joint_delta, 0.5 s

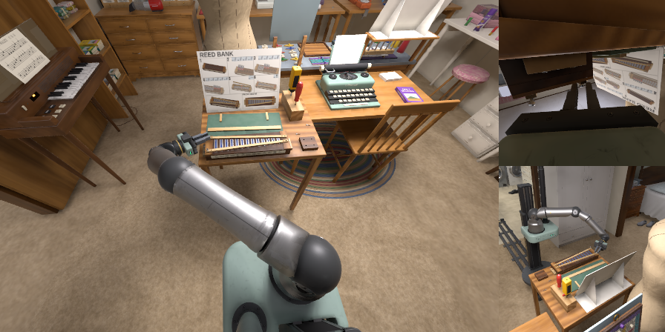R joints -55 77 -21 56 -57 89 -51, 622 287 825, 49 -87 -9, 87 49 0, 15. Torso joints 447. Camera 4 143 1447, 57 -5 -82, -10 -100 0

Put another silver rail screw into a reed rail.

R504369479650528401712510
